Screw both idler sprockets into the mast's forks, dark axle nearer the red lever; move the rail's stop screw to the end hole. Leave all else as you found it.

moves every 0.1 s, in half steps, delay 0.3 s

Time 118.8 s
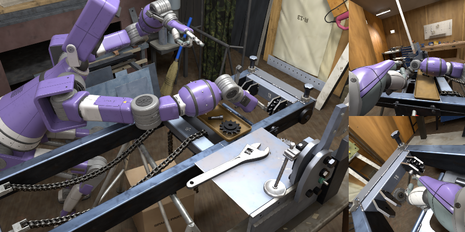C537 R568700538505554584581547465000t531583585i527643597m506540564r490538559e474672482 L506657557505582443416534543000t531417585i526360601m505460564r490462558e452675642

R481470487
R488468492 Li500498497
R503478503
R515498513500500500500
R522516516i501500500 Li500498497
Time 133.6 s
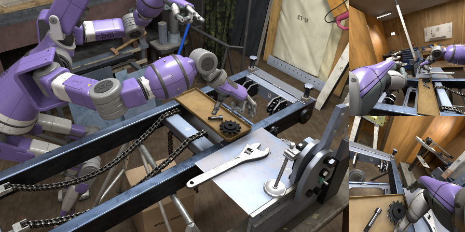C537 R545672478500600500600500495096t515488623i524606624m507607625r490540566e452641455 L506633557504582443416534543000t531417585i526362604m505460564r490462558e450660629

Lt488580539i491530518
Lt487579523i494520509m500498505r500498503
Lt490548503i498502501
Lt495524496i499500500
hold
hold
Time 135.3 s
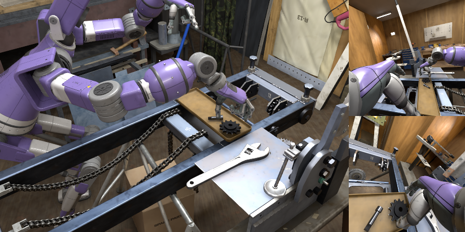C537 R544675478500600500600500495069t515505624i524589626m507589625r490540566e451642454 L506633557504582443416534543071t516512623i515394624m506456574r490460566e450660629

R498520499t500501500i500497500m500498500r501500500
R498520499t500505500i500497500m500498500
R500520500t500496500m500501500
R500518500
R500516500
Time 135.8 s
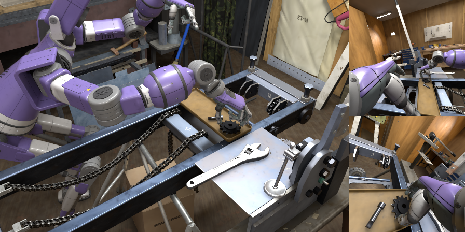C537 R544681478500600500600500495057t515512625i524585625m507584625r490540565e450645453 L506633557504582443416534543071t516512623i515394624m506456574r490460566e450660629

R500514500
R500510500
hold
hold
hold
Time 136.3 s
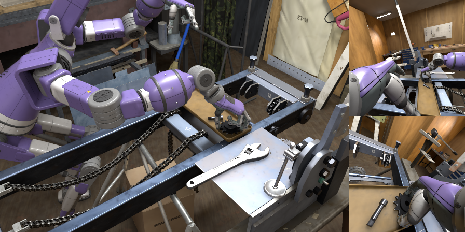C537 R544686478500600500600500495061t515509625i524584625m507585625r491540566e450647452 L506633557504582443416534543071t516512623i515394624m506456574r490460566e450660629

Rt500505500i500495500m500495500
hold
Ri500495500m500495500
Rt500504500i500501500m499500500
Rt500507499i500497499m500496499
Rt501525496i499488498m500488497r499500498
Rt503540489i498478496m500480494r500500497
Rt504544486i498477496m499478493r500500497
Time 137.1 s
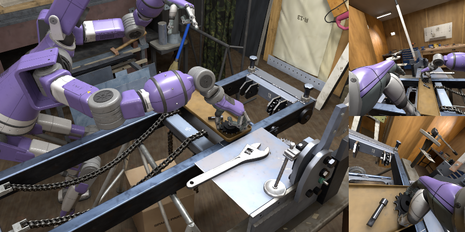C537 R544686478500600500600500495056t515511625i524582626m506582626r491540566e450647452 L506633557504582443416534543071t516512623i515394624m506456574r490460566e450660629

Rt504545485i498475495m499476493r500500497
Rr500500497
Rr500500497
Rr500500497
hold
R500500500499500497500r500501497
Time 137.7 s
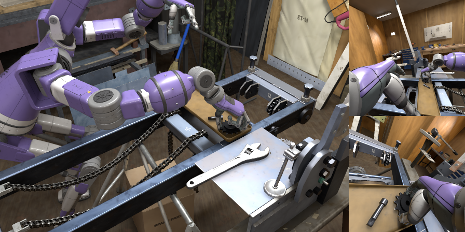C537 R544686478500600500600500495050t515514624i524580625m506580625r490540561e450647452 L506633557504582443416534543071t516512623i515394624m506456574r490460566e450660629

hold
R500500500500500500500
Rt505545485r500501499
hold
hold
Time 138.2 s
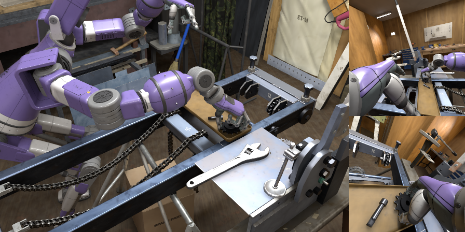C537 R544686478501600500600499495050t515514624i524580625m506580625r490541557e450647452 L506633557504582443416534543071t516512623i515394624m506456574r490460566e450660629

Rr500501499 Lt500498501i500503501
R500492500 L501500498t500489502i500512502
R498482499e496488499 L502502494t500484501i500517501
R499464502e497482501 L502502492
R499454502e504480508 L503502490t499496500i499504500
R499450504504502501500e502482507 L504502489t499499500i499501500
R497454503508506502500e504482508 L502502486t500498500
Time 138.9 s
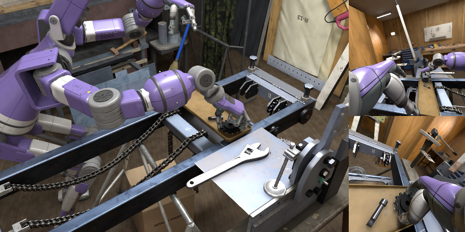C537 R544685478500600500600500495050t515514625i524580625m506580625r490543555e450646452 L506633556504582443416534543055t516502625i515406626m506456574r490460566e451660629

R494468506512512508500e505488510 L505508485i500501500
R492472512518518510500e506488508 L506500483
R489480513523522512500e504492508 L504502480
R487486513525522512500e503496505 L506504481e501492496
R487490515525522512500e501496503 L507506479e500488500
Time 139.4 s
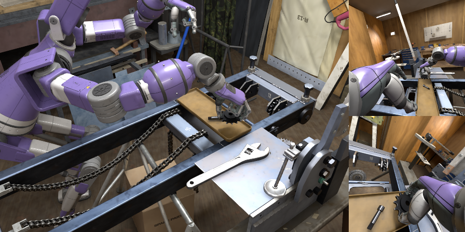C537 R543674479498600505599503490050t515514625i524580625m506580625r490543555e451642454 L508634553504582443416534543046t515495624i515412625m506456574r490460566e451660627

R487490515525522512500 L507506479e501490498
R487488515525524512500 L507504477
R485490514527524515500 L507504477
R485490514527524515500 L507506477
R487490515527524513500 L507506477
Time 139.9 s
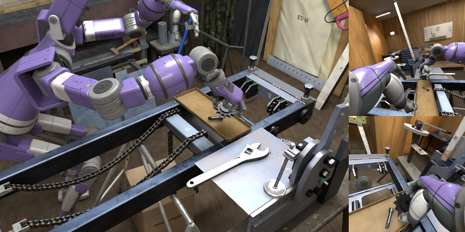C537 R539671484490595529595518473050t515514625i524580625m506580625r490543555e451640455 L509635547504582443416534543045t515495624i515412625m506456574r490460566e452658625

R487490515525524512500 L505504478
R485490514525522512500 L504504480
R485490514525522512500 L506504481
R484492516525524514500 L507504479
R484492516527524515500 L507504479
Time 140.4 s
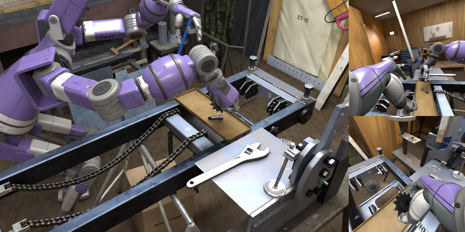C537 R536668488488584553583538459050t515514625i524580625m506580625r490543555e451641455 L511637541504582443416534543045t515495624i515412625m506456574r490460566e453657621

R484490516527524513500 L504506480
R483492513525522512500 L504504482
R484490516525522512500e486504485 L504504482
R484492516527524513500e483500482 L506504481
R484492518525522512500e484504484 L506504483
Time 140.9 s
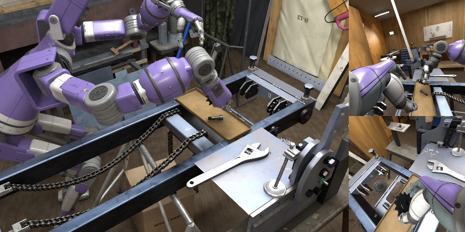C537 R532665493493567574568558454050t515514624i524580625m506580625r490543555e449643452 L513638536504582443416534543045t515495624i515412625m506456574r490460566e454657617

R482492515525522514500 L506504483
R482492517527524515500 L504504482
R482492517527524513500 L504504482
R482492517525524512500 L504502482
R484492518525522512500 L504502482
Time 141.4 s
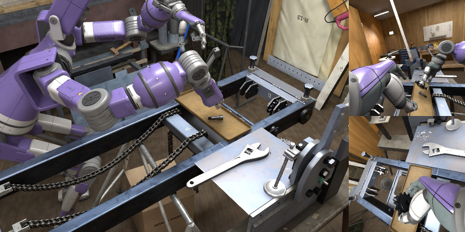C537 R528663499503548588550575457050t515514624i524580625m506580625r490543555e444645447 L515639531504582443416534543045t515495624i515412625m506456574r490460566e455656613

R484492518527522513500 L506504483
R482492517527524513500 L505504485
R482492517527524513500 L504504487
R481492519525522512500 L502502486
R482492522525522514500 L502504486
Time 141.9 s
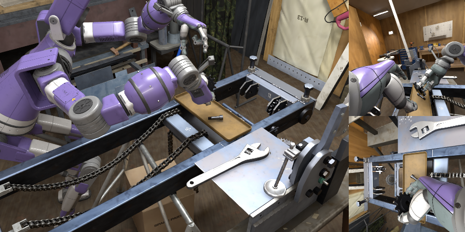C537 R524660504519526595532590469050t515514624i524580625m506580625r490543555e439648442 L516640526504582443416534543045t515495624i515412625m506456574r490460566e455656609

R484492518525522512500 L503502490
R484492518523520512500 L502502492
R487494513518514510500 L501502492e500492500
R491496510513510506500 L501502492e501486503
R494498504 L502500494e501486504
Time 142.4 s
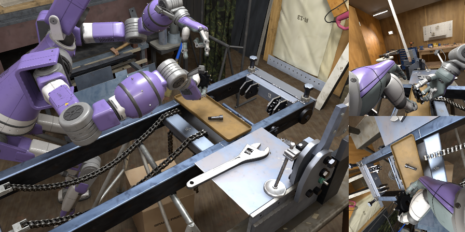C537 R520658509537507592515598486050t515514624i524580625m506580625r490543555e433650438 L517641523504582443416534543045t515495624i515412625m506456574r490460566e456656606

Le501490504
R500498500500500500500 L501500498
R500498500
L500500500
hold
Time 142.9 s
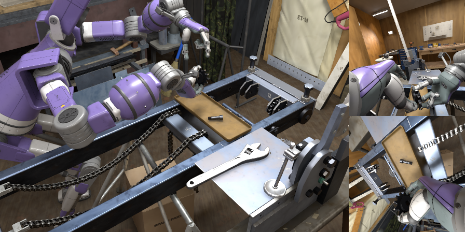C537 R519657511545500589510599495050t515514624i524580625m506580625r490543555e430650437 L517641521504582443416534543045t515495624i515412625m506456574r490460566e456653607

hold
L499506496
L501514490
L501524484500498500500
L500530479
L501532477e501504496
L501532477e499498502
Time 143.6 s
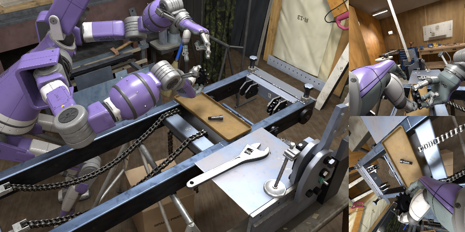C537 R519657511545500589509599495050t515514624i524580625m506580625r490543555e430650437 L518643520504582443416534543045t515495624i515412625m506456574r490460566e456654606

L501526484
L500520487
L501514490
L500510494e502494501
hold
